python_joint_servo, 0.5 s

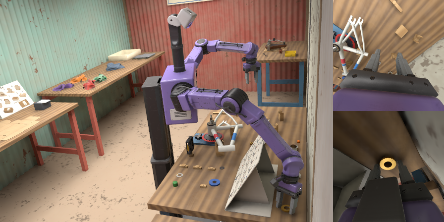R joints 105 37 4 67 -22 -51 -38, 480 -531 19, -15 -14 -98, 70 -72 0, 52. L joints 145 64 38 106 -38 -102 -15, 473 351 317, 0 0 -100, 98 22 0, 46. Torso joints 827. Base. Camera 210 -1664 933, -15 92 -35, 99 11 -13
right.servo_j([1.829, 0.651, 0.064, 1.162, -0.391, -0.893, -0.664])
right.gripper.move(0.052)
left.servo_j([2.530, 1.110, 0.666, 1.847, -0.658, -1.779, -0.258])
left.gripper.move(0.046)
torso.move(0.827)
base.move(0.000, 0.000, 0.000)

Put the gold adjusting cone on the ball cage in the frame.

right.servo_j([1.880, 0.654, 0.043, 1.197, -0.396, -0.904, -0.655])
right.gripper.move(0.030)
left.servo_j([2.532, 1.112, 0.666, 1.848, -0.659, -1.780, -0.258])
base.move(0.000, 0.000, 0.001)
